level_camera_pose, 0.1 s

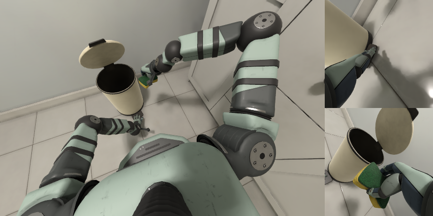R -83 474 420, -6 100 7, -73 -9 68, 38, tips 13 12 105, 18 62 105, 3 62 106, -11 62 103. L -185 865 267, 1 100 -7, 21 -7 -97, 28, tips 46 -87 63, 23 -122 79, 3 -134 79, -15 -124 79. Camera 874, 0 89 45, 100 0 0
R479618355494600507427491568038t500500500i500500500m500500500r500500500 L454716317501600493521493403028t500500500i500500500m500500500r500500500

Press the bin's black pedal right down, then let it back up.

R478615355494600507427491568023t499509499i500496499m500498500r500498500 L454719316502599487521487403024i500501500m502506506r500503504
